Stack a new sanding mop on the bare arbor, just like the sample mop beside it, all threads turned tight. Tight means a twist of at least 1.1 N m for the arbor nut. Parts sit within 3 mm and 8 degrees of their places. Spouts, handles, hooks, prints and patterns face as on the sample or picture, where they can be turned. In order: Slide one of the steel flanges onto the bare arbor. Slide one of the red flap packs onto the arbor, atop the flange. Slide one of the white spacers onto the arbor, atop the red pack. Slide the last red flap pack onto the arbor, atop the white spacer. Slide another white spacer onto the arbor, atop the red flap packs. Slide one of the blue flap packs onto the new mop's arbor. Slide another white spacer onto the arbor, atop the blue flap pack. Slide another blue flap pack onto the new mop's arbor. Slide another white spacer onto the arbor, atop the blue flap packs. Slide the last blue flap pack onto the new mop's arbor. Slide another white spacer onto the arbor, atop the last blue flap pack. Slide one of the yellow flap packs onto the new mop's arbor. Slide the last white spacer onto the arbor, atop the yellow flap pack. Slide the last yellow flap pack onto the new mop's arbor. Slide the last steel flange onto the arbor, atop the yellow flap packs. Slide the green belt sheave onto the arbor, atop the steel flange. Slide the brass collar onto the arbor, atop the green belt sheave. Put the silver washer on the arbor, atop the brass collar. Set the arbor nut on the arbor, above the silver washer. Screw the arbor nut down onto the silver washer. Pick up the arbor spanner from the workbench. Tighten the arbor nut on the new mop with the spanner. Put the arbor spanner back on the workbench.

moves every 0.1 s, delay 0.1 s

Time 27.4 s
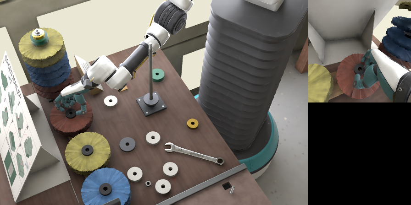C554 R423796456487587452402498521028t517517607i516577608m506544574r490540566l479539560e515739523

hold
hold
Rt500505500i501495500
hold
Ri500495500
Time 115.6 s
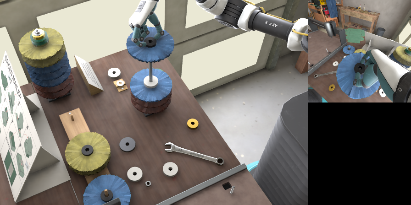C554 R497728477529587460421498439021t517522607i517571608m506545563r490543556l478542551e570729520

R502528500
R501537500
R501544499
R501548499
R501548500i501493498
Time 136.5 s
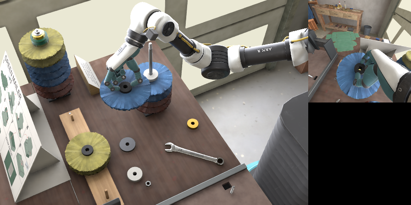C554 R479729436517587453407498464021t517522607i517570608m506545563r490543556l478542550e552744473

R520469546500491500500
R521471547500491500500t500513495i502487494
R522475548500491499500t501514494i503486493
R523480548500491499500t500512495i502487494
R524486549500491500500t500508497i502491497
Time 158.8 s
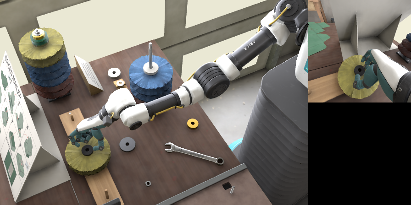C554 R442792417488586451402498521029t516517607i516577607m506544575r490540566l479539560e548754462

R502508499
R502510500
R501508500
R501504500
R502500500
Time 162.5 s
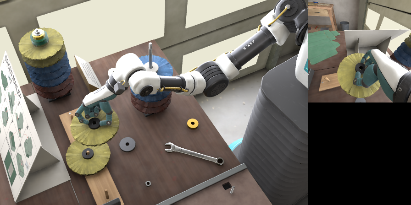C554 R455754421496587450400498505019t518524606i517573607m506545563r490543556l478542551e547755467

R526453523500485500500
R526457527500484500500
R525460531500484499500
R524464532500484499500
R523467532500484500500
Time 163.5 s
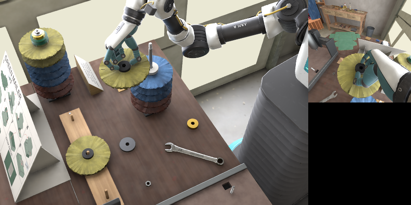C554 R480720451522587456412499453019t518524607i517572608m506545563r490543556l478542551e535742506

R522481532499485500500
R523485533500484499500
R524488534500483499500
R523494533499482499500
R521500530499482500500
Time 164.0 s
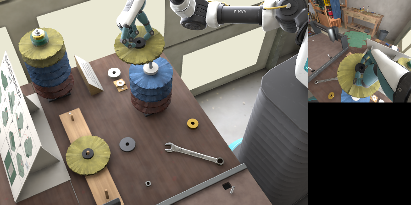C554 R492713468534587464429499430019t518524607i517572608m506545563r490543556l478542551e539732530

R516507522499484500500
R510512512500487499500
R505512505500492499500t500510496i502490497m500501499
R502506501500496500500t499506497i501494498l500500499
hold
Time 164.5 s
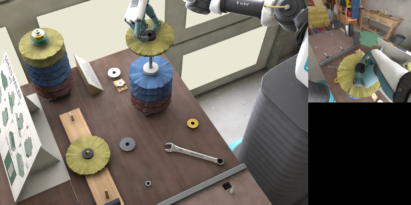C554 R498718476542587472446499416020t518524607i517573608m506545563r490543556l478542551e543729538

hold
R503501501t500506498
R503505501
R502508501
R502510500
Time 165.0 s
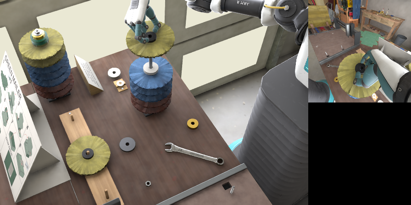C554 R498719477542587472447499416020t517524606i517573608m506546562r490543556l478542550e545729540

R502513500
R502515500
R501517500
R501520500
R501527499
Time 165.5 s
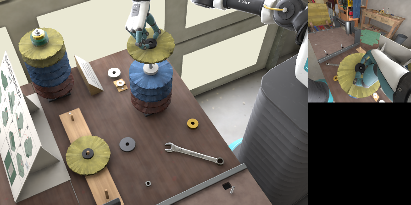C554 R498728477542587472447499416020t517524606i517572608m506546562r490543556l478542550e549729547

R502533499
R502536500
R501535500t500508498i501493497
R501527500t500509498i501491497
R501518499t500507498i501493497
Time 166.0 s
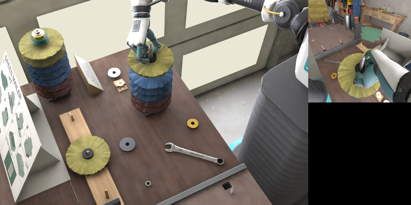C554 R498746477542586472447499415020t517524606i517573608m506546562r490543556l478542550e555728553

R501507499t500502499i500497499
Rt500499499i500501500
R502498500t500496500i500504500
Rt499495501i499506500
Rt499494501m500499505r500498504l501498502
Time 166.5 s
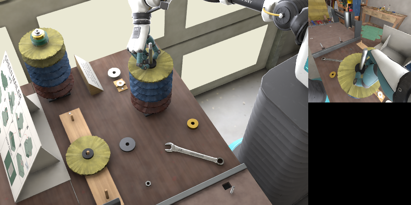C554 R498750477542587472447498416023t517522606i517574608m506546562r490543556l478542550e556728553

Rt499495500i500502500m500499506l501498505
Rm500498508r500498507l500499504
Rm500499507l500499506
Rr500500502
Rm500500504r500500502l501499504
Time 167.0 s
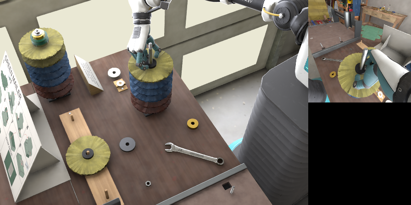C554 R498750477541587472447498416029t516517607i516578608m506543571r490541563l478539556e556728553

Rr500500502
hold
Rr500500502
R497494502
R489487507r500499501
R482482512500501500500t499495505i499504505
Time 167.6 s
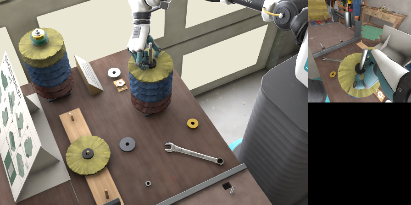C554 R497749478541587472446498416029t516517607i516578608m506543574r490541565l479539559e554730551

R479481515500504500500
R475483521500509500500
R471488529501515500500
R468500534501518500500
R467516533501519500500
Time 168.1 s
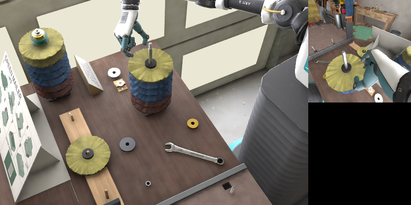C554 R485742487538587467436499423036t515512612i515582613m506543574r490540566l479539559e551731547

R470530528500518500500
R474539523500517500500
R478545521500517500500
R481548519501518500500
R485547518501518501500
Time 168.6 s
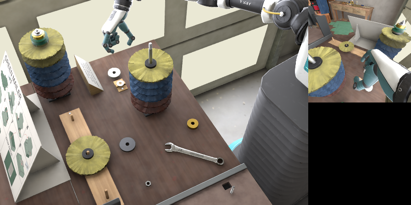C554 R467761502526586456414500449036t515512612i515582613m506543574r490540566l479539559e554734550

R487548518501518501500
R489549518500519501500
R491550517500519501500
R494548516501519501500
R496546514501520501500
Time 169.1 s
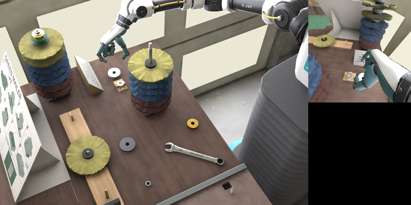C554 R460784510511587451403499477036t515512612i515582613m506543574r490540566l479539559e559740552

R498539510500517501500
R500532506500513501500
R501519502500508501500
R501508500
hold
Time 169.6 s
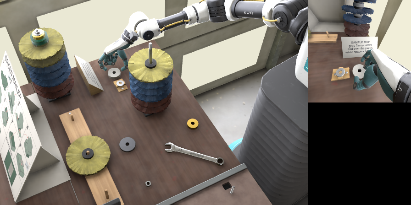C554 R458804515497587450400499503036t515512612i515582613m506543574r490540566l479539559e564751549

hold
hold
R502503499
R502508499
R502511499
R501509499
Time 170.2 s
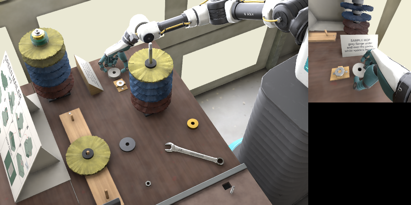C554 R458806515497587450400498504036t515512612i515582613m506543574r490540566l479539559e564753548

R501505500
hold
R502500499
Rt500506495i501495495
hold
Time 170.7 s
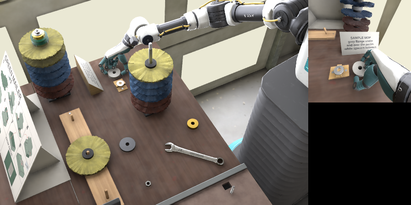C554 R458809515497587450400498504036t516512611i515582613m506543574r490540566l479539559e564755546

hold
Rt499500502i500499501
Rt499504502i500494500m500500498r500500498l500501498
Rt499509501i501489499m500500497r500500497l501500497
Rt501511499i502488498m500500497
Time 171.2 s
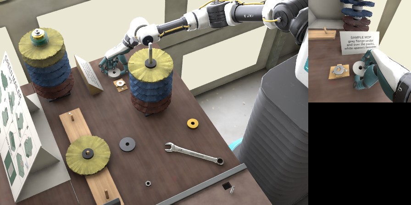C554 R458809515497587450400498504030t515516609i516578610m506543573r490540564l479539558e564755546

Rt501511498i502489497m500500497r500500497l501501497
Rm500500497r500500497l501501497
Rm500500497
Rm500500497r500500497l500500498
hold
R502495500m500500497r500501497l500500498
R501490500
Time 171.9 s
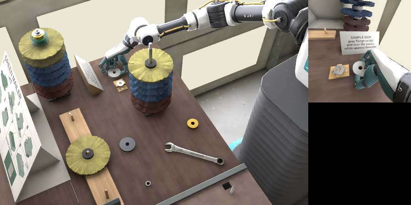C554 R458810515497587450400498504029t516516609i516577610m506544567r490540559l479540553e564754547

R501481499500499501500m500500497l500501499
R502472497500496500500
R503461494500491500500m500501498r499501499l500501499
R503452488500486500500
R505447483500483500500
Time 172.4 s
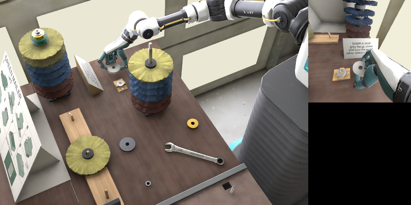C554 R458799514500587450400498498029t516516609i516577610m506544564r490541557l479541552e563748551

R507446480500483500500i501490497m500501499r500502499l500501500
R509446478500484500500
R510447478500485500500
R512447478499486500500
R514448479499486500500
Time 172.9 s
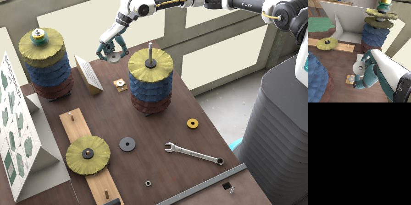C554 R462773504513587452405498469030t516516609i516577610m506545562r490543556l478542551e558736552

R517448480500486500500
R519448481500487500500
R521450481500488500500
R523451481500488500500
R525452481500488500500
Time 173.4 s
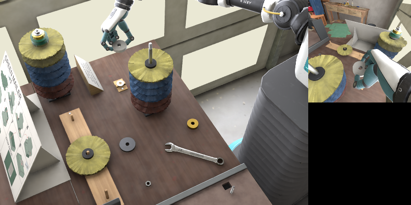C554 R471745493525587457416498446030t516516609i516577610m506545562r490543556l478542551e552730549

R527453481499488499500
R530455481499488499500
R533458480500487500500
R535466478500486500500
R537477476500484500500
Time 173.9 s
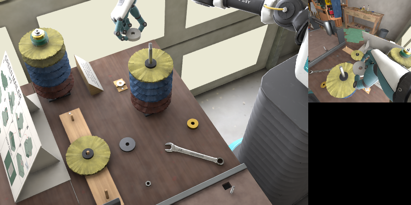C554 R486722484534587464430498429030t516516609i516577610m506545562r490543556l478542551e547728543

R531492479500484500500
R520507487500487500500
R510513493499492499500
hold
R501500500500499500500t502511497
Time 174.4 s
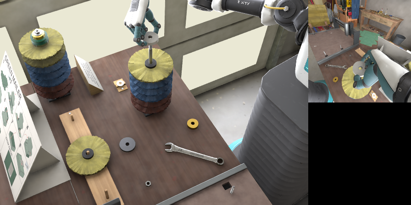C554 R497722477541587472446498416030t516516609i516577610m506545562r490543556l478542551e546730542

hold
hold
R501502499
R501507499
R502510500
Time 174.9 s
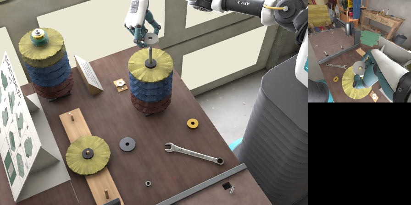C554 R497724476541587472447498415030t517517608i516577610m506545562r490543556l478542551e546730542

R502511500
R502514499
R501517499
R501520500
R501523500
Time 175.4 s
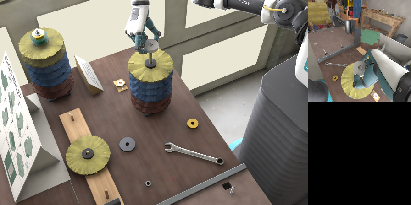C554 R497732476541587472447498415030t517517608i516577610m506545562r490543556l478542551e550730547

R502528500
R502531499
R501527500
R501518500t500508499i501492498
R501508500t500503500i500497500
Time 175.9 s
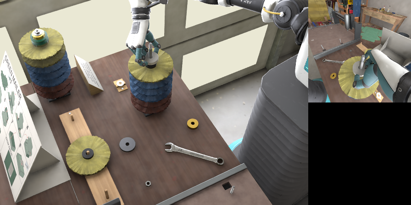C554 R497747477542587472447498415030t517517608i516577610m506545562r490543556l478542551e554730551

Rt500499502i500501502
Rt500498502i500502504
Rt500499502
Rt500499502
hold
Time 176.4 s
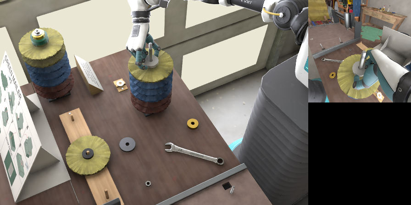C554 R497748477541587472447498415034t517514612i516580614m506545562r490543556l478542551e554730552

hold
R493491504
R485484509500501500500t499503495i500498494m500498512r500497510l501497509
R481481510501504500500
R481482508501507500500i500498495
R480482502501512500500t500503499i500497499m500501502r500500502l500500501
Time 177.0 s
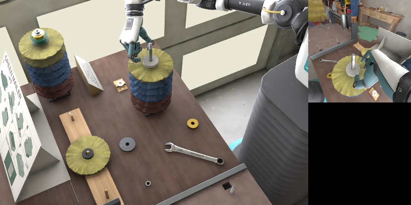C554 R490742480540587470442499418029t516517607i516578608m506543574r490540565l479539560e550734545

R479482495501516500500t500501499i500500499m500500501r500500501l500501500
R480484486501519501500
R482487478500520501500t500499500i500501500
R486490472500520502500t500499500
R491492468501519502500l500499500
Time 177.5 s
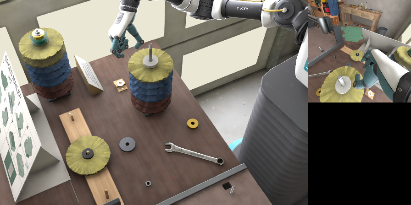C554 R479735472528587460419499441028t516517607i516577608m506543575r490540566l479540560e545739535

R498494466500519503500
R503497466500518503500
R506500468500518504500
R507502470499517504500
R507505473499515504500
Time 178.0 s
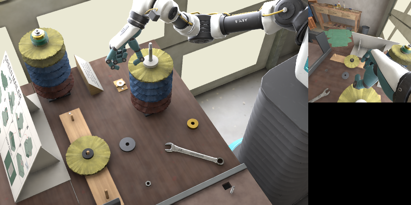C554 R478735455509588453405494470028t516517607i516577608m506543575r490540566l478539560e544753516

R507507475499514503500
R506511476498513503500
R503515477498513503500
R496520476499513502500
R488525473500513500500
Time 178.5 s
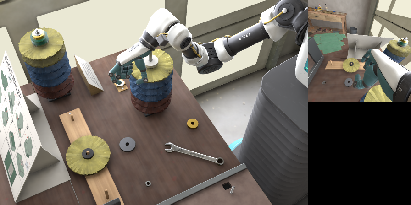C554 R479742443493586450401489494028t516517607i516577608m506543575r490540566l478539560e551767491

R481530471501512498500
R475534471502511497500
R471538473502510497500
R469538476501508497500
R468539479500506498500
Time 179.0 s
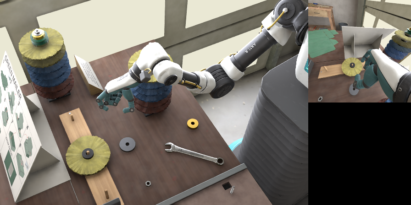C554 R465761428490588453401495512028t516517607i516577608m506543575r490540566l478539560e556768471

R467538482500505499500
R468539484500505499500
R470538486500505499500
R474537489
R476534491499503501500
